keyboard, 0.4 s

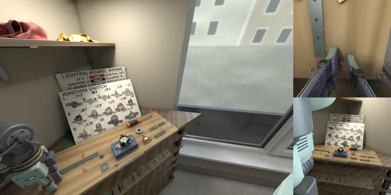R -344 442 170, -1 100 1, 57 2 -82, 15. Base. Camera 484, 0 47 88, 100 0 0

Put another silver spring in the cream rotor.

> x15
